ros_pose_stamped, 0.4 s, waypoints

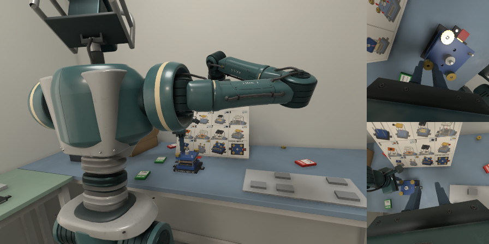R 421 -257 306, 46 11 -88, 21 -98 -1, 36. L 451 -58 93, -2 2 -100, -95 -31 1, 23. Base. Camera -409 -415 419, 91 36 -20, 35 -93 -8
right_pose: {position: {x: 0.4214, y: -0.2567, z: 0.3064}, orientation: {x: -0.965, y: -0.100, z: -0.240, w: 0.031}}
right_gripper: {position: 0.0357}
left_pose: {position: {x: 0.4506, y: -0.0584, z: 0.0931}, orientation: {x: -0.809, y: 0.588, z: 0.014, w: 0.003}}
left_gripper: {position: 0.0233}
base: {forward: 0.0000, left: 0.0000, turn_left: 0.000}

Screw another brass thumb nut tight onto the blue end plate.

right_pose: {position: {x: 0.4210, y: -0.2582, z: 0.3060}, orientation: {x: -0.965, y: -0.100, z: -0.240, w: 0.032}}
left_pose: {position: {x: 0.4484, y: -0.0671, z: 0.0951}, orientation: {x: -0.459, y: 0.888, z: 0.001, w: -0.010}}
left_gripper: {position: 0.0153}
base: {forward: 0.0000, left: -0.0002, turn_left: -0.001}
